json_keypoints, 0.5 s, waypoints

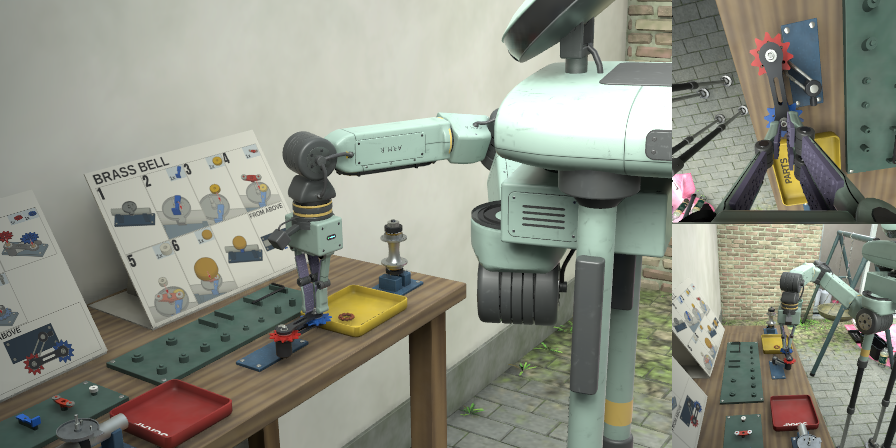R 577 -66 80, 0 0 -100, 92 -40 0, 7. Camera -90 1233 675, 41 -86 -30, -91 -42 -4
{"arm": {"points": [577.0, -65.1, 200.2, 564.8, -60.4, 80.2, 589.5, -71.0, 80.3]}}

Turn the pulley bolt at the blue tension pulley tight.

{"arm": {"points": [573.3, -58.5, 200.1, 574.1, -48.4, 80.1, 573.1, -68.5, 80.1]}}
